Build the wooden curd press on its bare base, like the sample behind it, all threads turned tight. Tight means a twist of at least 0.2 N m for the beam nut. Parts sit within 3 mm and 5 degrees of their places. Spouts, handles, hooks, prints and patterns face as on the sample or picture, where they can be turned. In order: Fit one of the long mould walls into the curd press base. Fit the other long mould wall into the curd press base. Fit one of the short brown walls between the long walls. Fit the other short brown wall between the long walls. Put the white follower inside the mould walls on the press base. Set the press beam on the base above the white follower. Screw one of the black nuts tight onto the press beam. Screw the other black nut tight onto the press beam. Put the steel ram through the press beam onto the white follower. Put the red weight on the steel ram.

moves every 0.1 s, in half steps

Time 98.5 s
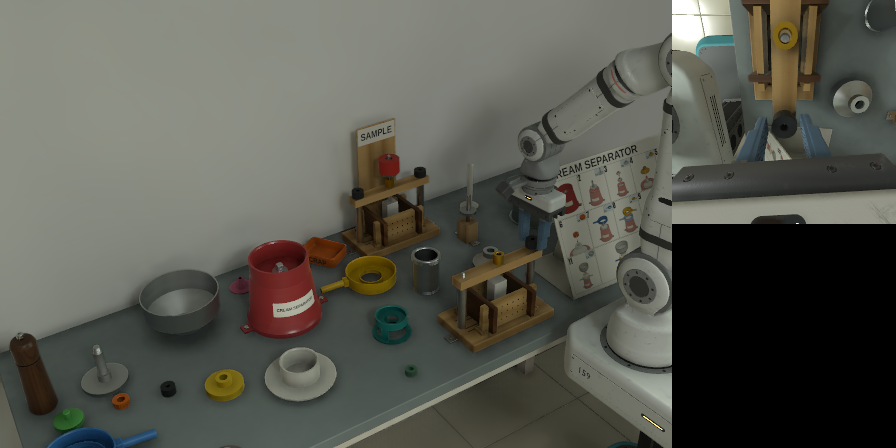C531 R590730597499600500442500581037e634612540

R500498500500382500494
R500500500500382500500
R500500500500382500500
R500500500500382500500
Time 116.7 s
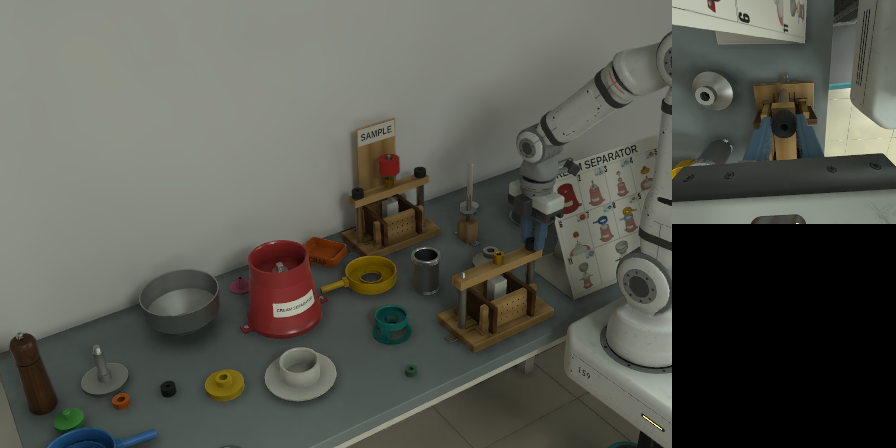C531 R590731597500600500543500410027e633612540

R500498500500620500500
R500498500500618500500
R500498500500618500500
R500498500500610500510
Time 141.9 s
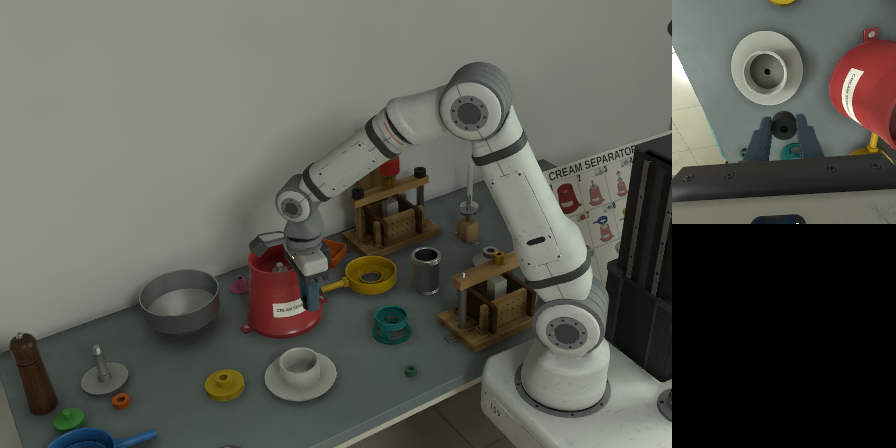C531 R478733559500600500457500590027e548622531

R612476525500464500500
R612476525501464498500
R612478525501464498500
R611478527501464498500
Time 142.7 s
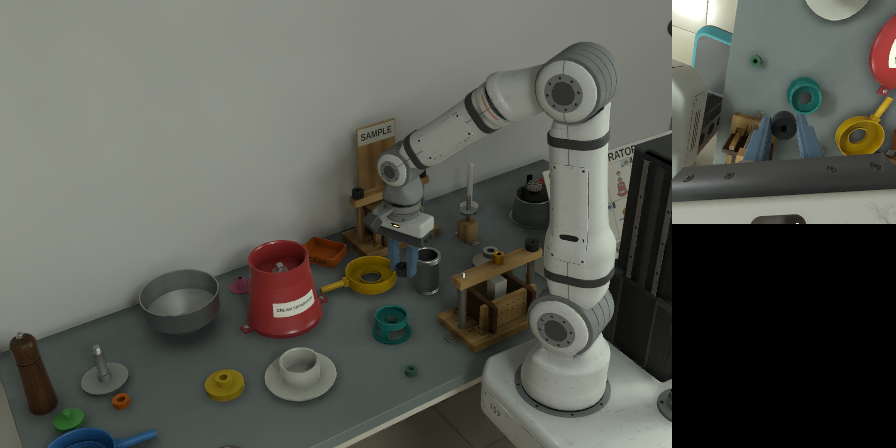C531 R521724568500600500420500560027e582612521

R603476539501462498500
R597480546501462498500
R595498532501466498500
R593516511501472498500
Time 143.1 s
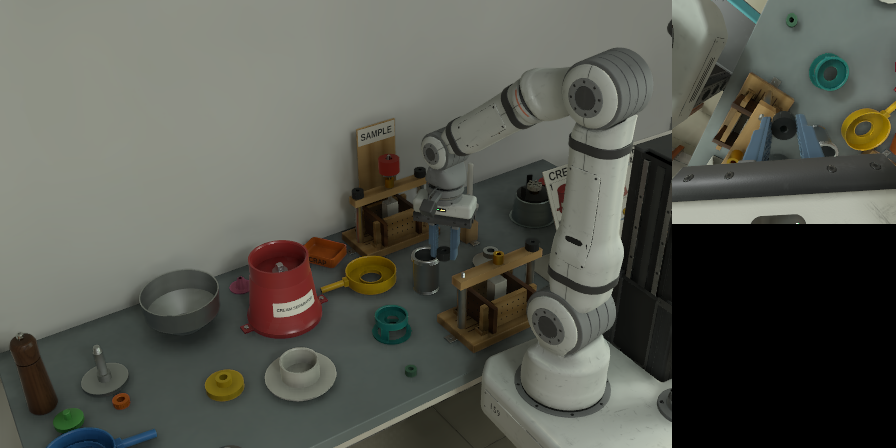C531 R544721576500600500406500535027e590612513

R567534499501482498500
R534540500
R510528501
R502510501
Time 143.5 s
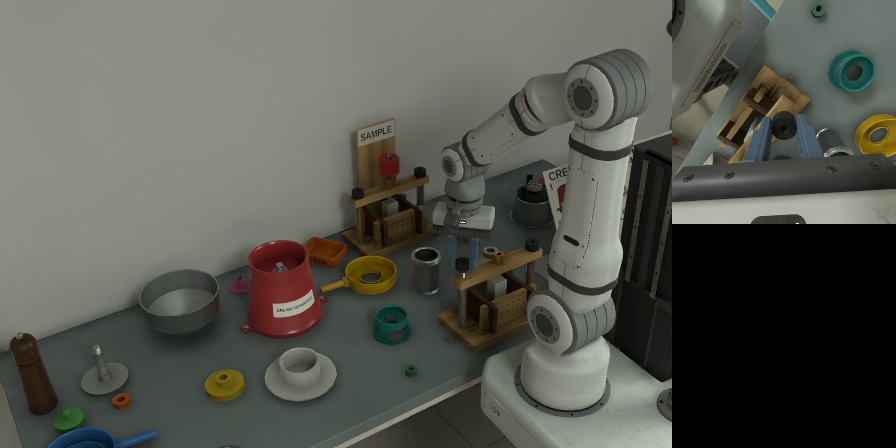C531 R551727576500600500404500530027e591612512

R500500500
hold
hold
hold
R501506498
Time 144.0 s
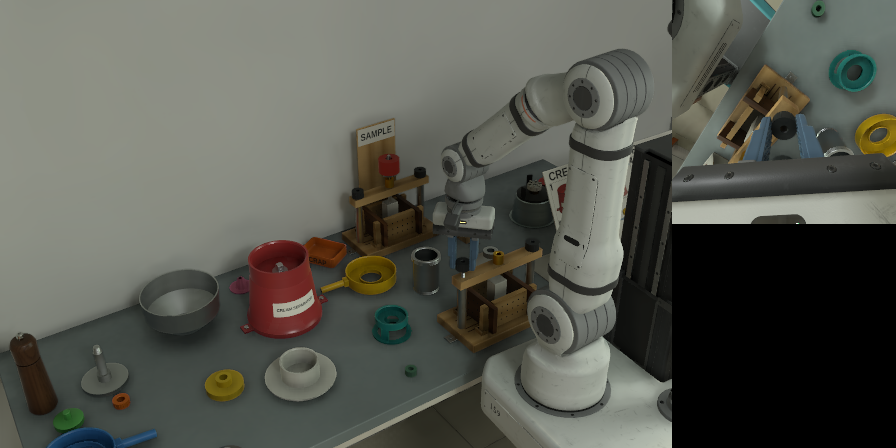C531 R551727576500600500405500530027e590612512

R501512496
R501516496
R500514500
R500510500
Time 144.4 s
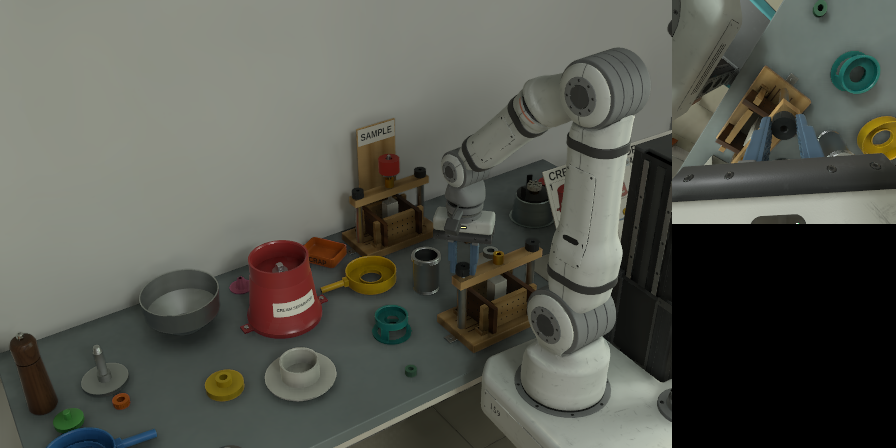C531 R551730575500600500405500530027e589612514

hold
hold
R500502500499544502500
R500502500499588502500
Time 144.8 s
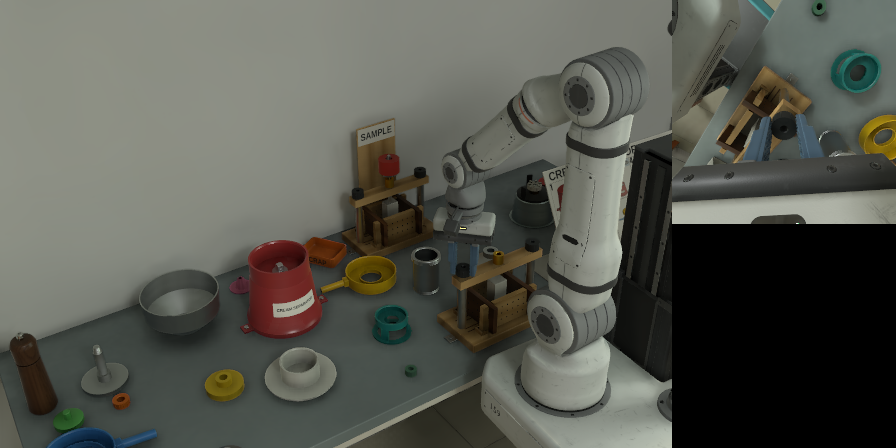C531 R551731575500600500408500539027e589612514

R500502500500612500500
R500502500500614500500
R500502500500614500500
R500502500500614500500
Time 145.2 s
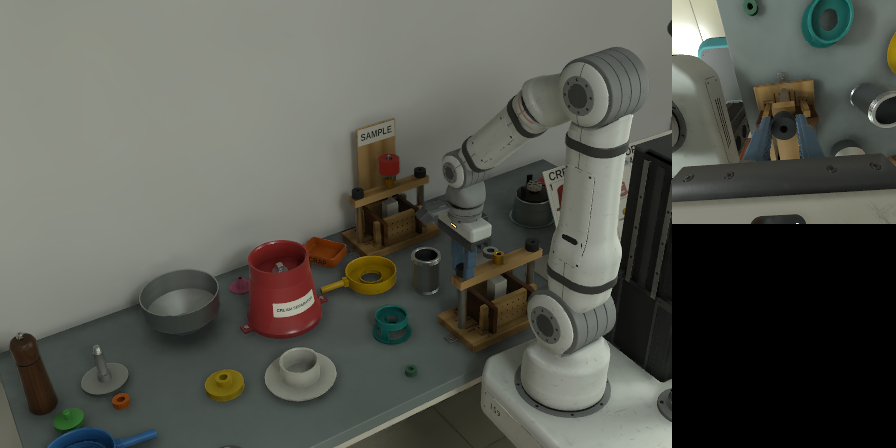C531 R551731575500600500453500588027e589612514

R500502500500616500500
R500502500500616500500
R500502500500616500500
R500502500500614500500
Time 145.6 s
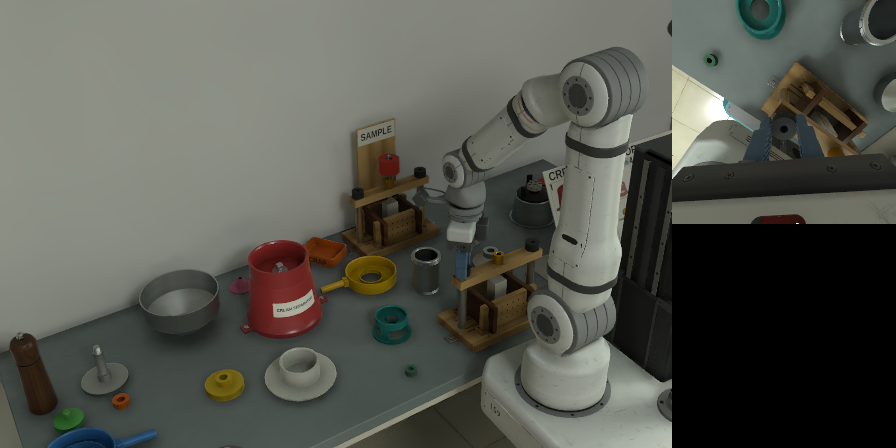C531 R551731575500600500540501592027e589612514

R500502500500614500500
R500502500500616500500
R500502500500616500500
R500502500500614500500
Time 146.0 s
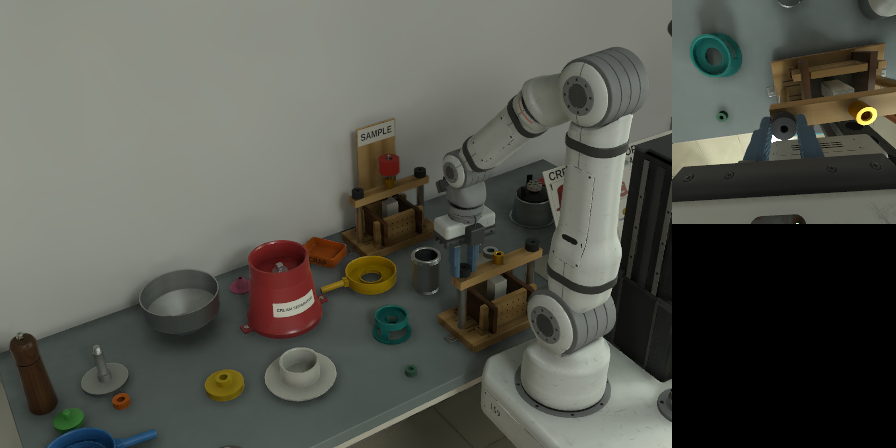C531 R551731575499600500594501535027e589612514

R500502500500614500500
R500502500500616500500
R500502500500616500500
R500502500500614500500
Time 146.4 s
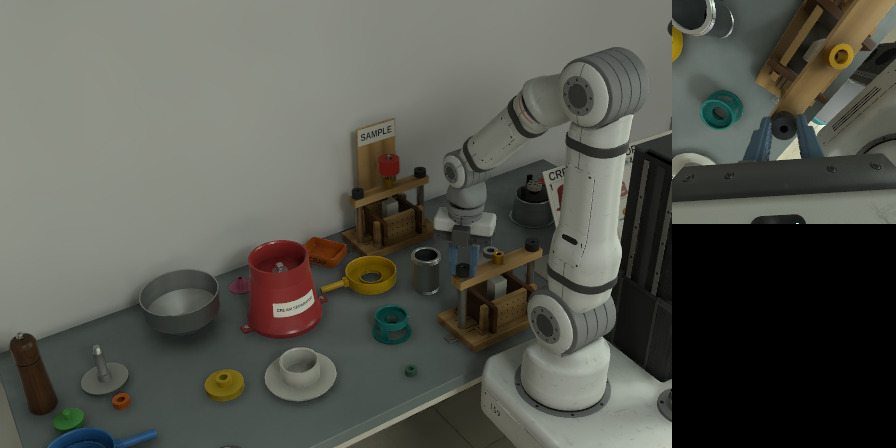C531 R552731575499600500590501457027e589612514

R500502500500614500500
R500502500500616500500
R500502500500616500500
R500502500500614500500
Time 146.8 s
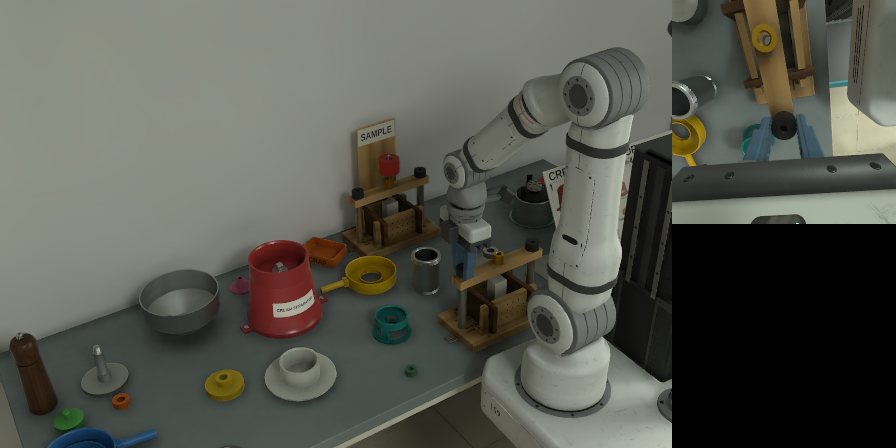C531 R552731575499600500533500405027e589612514

R498502499500614500500
R498502499500616500500
R498502499500616500500
R498502499500608500510
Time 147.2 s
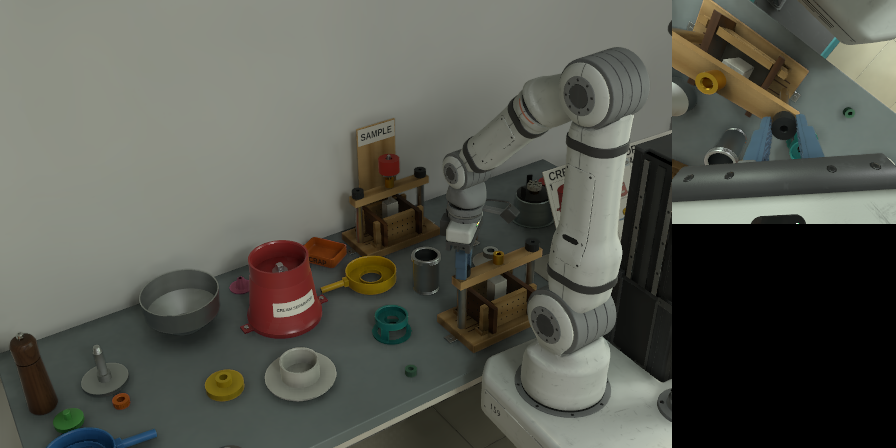C531 R552731575500600500455500411027e589612514

R498502499500568500500
R498502499500518500500
R500500500500458500500
R500498500500412500500
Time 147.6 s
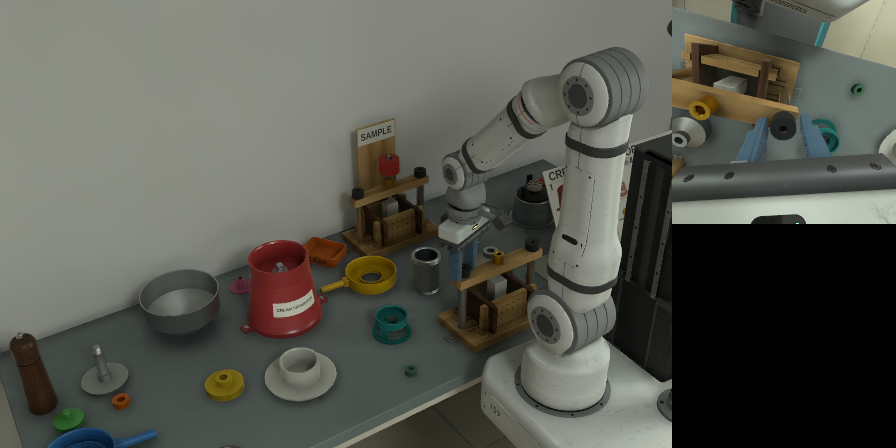C531 R551731575500600500440500420037e589612514

R500498500500386500500
R500498500500382500500
R500500500500382500500
R500500500498382499500
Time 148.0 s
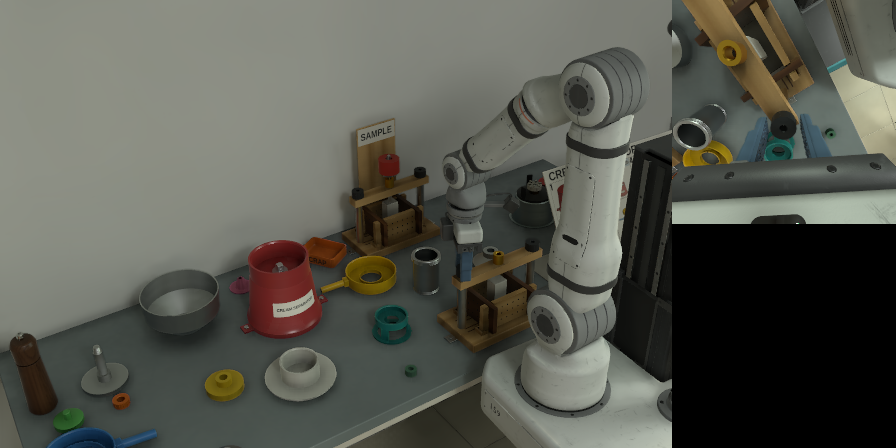C531 R551731575500600500516501401037e589612514

R500500500498382499500
R500498500500382500500
R500498500500382500500
R500498500500382500500
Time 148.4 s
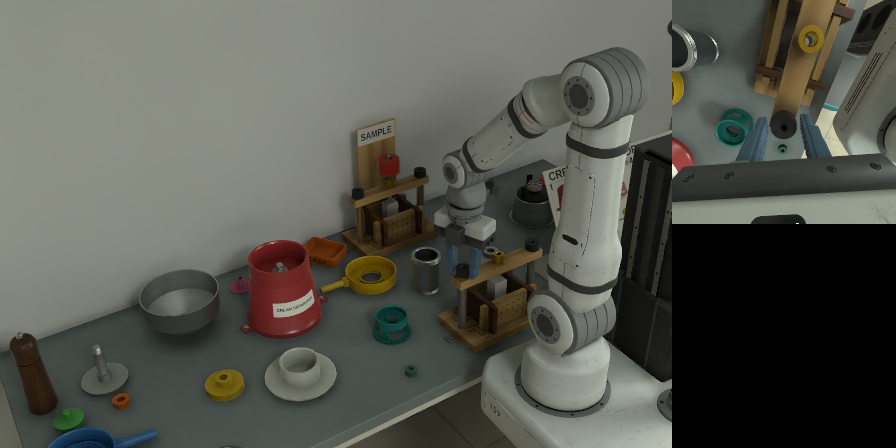C531 R551731575500600500584500445037e589612514

R500500500500382500500
R500500500500382500500
R500500500500382500500
R500498500500382500500
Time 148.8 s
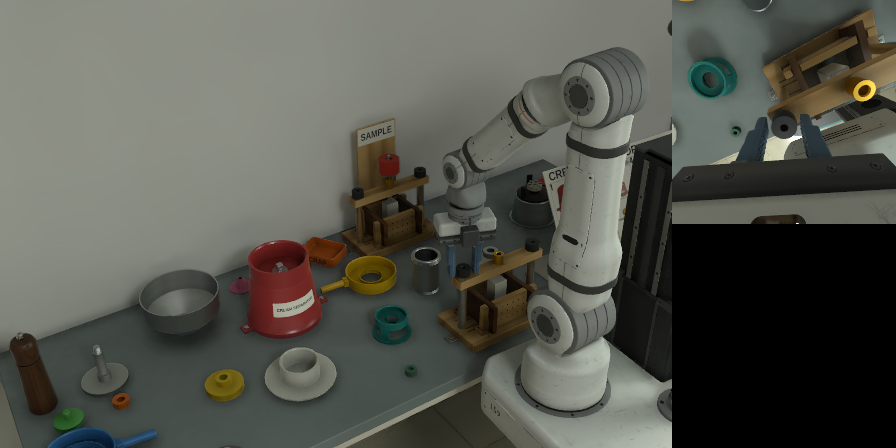C531 R551731575500600500597500525037e589612514

R500498500500382500500
R500498500500382500500
R500500500500382500500
R500500500500382500500
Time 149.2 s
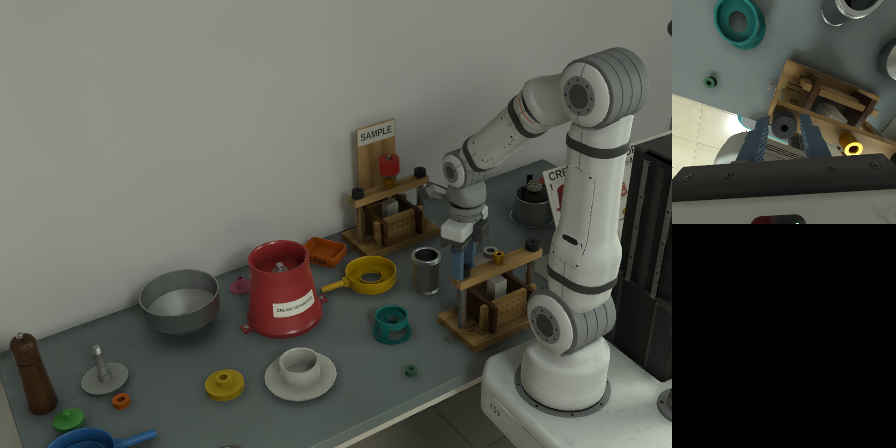C531 R551730575499600500547500588037e589612514

R500500500500382500500
R500498500500382500500
R500498500500382500500
R500498500500382500500
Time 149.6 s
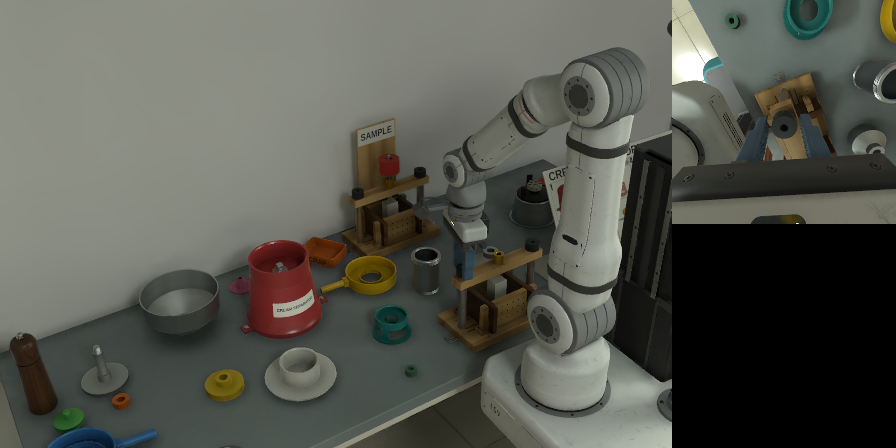C531 R551730575499600500467500594037e589612514

R500500500500382500500
R500500500500382500494
R500500500500382500500
R500500500500382500500
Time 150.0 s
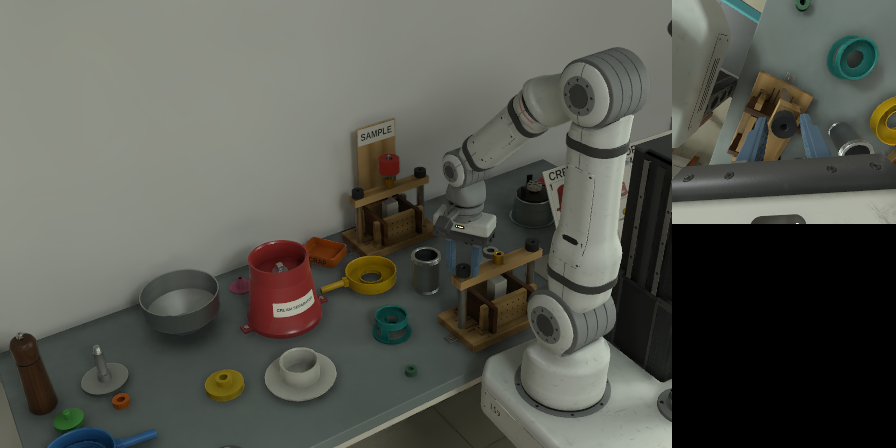C531 R551730575500600500408500539037e589612514

R500498500500382500500
R500498500502388501500
R500498500502428501500
R500500500500470500500
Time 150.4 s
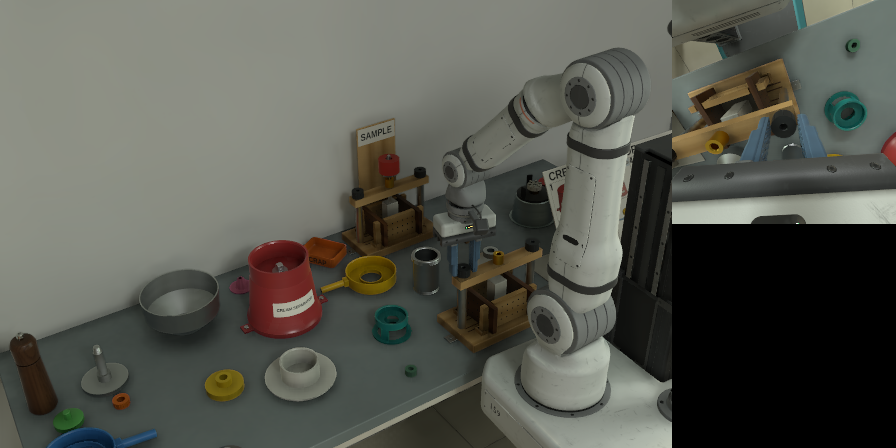C531 R551730575500600500404500472031e590612513

R500500500
R500500500500500500490
hold
hold
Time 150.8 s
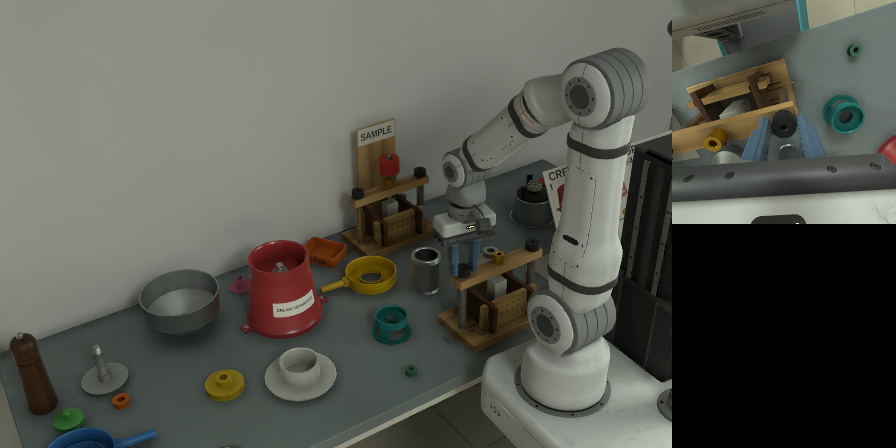C531 R552730575500600500406500467028e590612513

hold
hold
R500500500500500500492
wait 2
R500500500500544500500
R500500500500588500500
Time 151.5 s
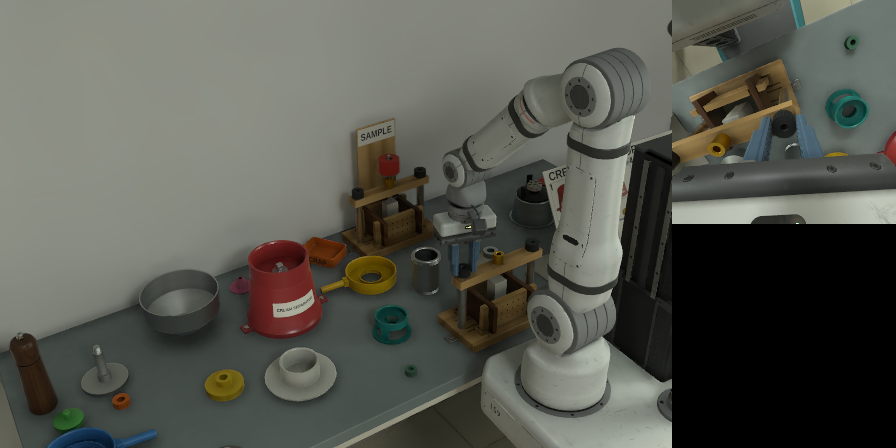C531 R552730575500600500401500485027e590612513

R500500500500610500500
R500500500500610500500
R500500500500610500500
R500500500500610500500
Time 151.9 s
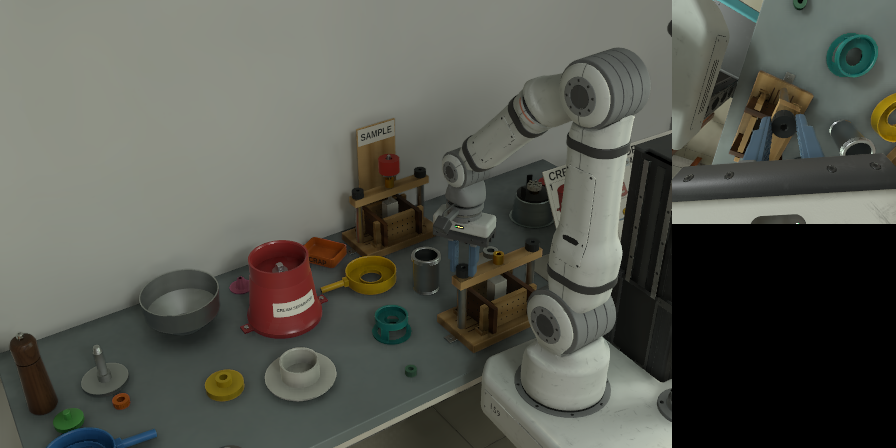C531 R551730575500600500419500559027e590612513

R500500500500610500500
R500500500500610500500
R500500500500610500500
R500500500500612500500
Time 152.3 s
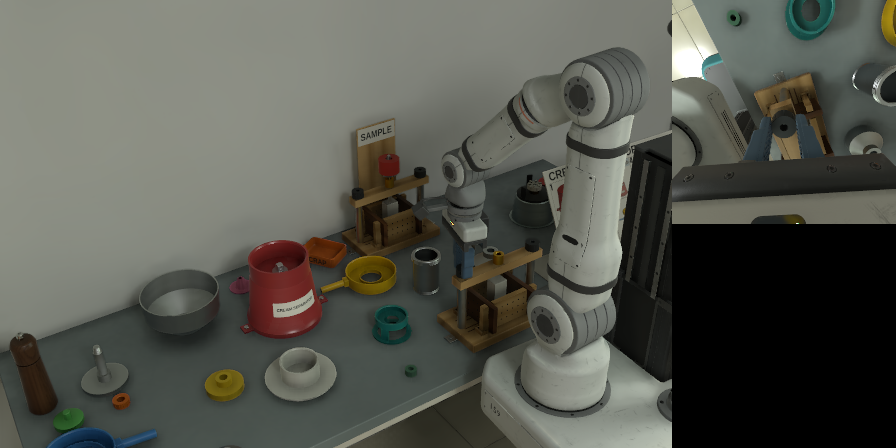C531 R551730575500600500483500599027e589612514

R500500500500612500500
R500500500500610500500
R500500500500610500500
R501500498502612501500
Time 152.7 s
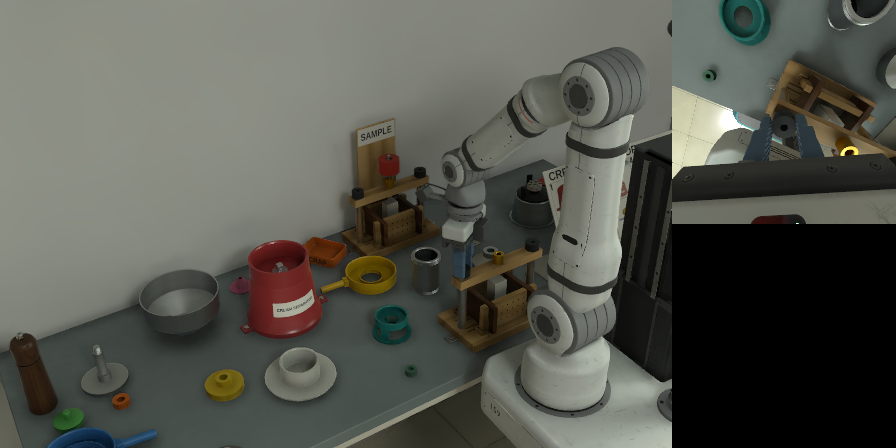C531 R551730575500600500549500587027e589612514

R501500498502612501500
R501500498500610500500
R501500498500610500500
R501500498500610500500
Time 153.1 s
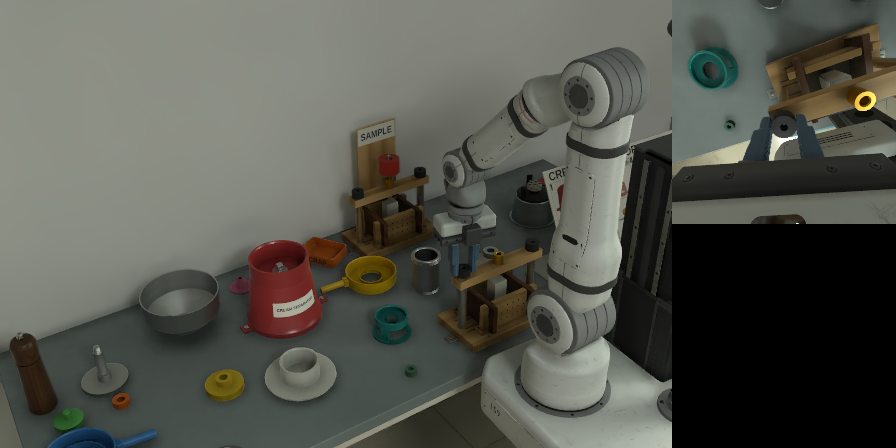C531 R551730575500600500598500518027e589612514

R501500498500610500500
R501500498500612500500
R501500498500612500500
R499500498500610500500
